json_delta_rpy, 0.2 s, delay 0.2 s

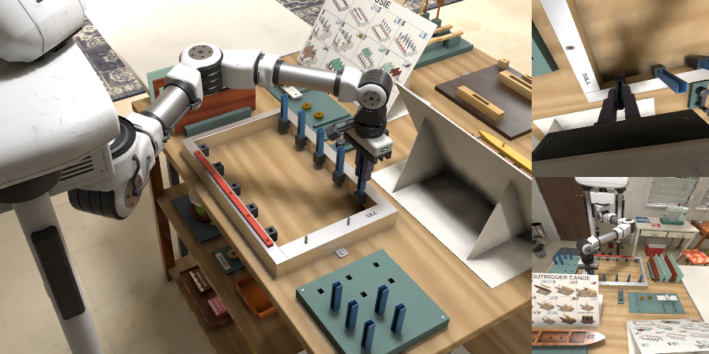R 798 -31 107, 0 0 -100, 0 100 0, 13. Base. Camera 87 -824 992, 38 66 -65, 86 -50 0

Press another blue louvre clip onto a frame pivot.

{"arm": {"position": {"x": -0.1, "y": 0.1, "z": -5.2}, "grip": 0.00}}
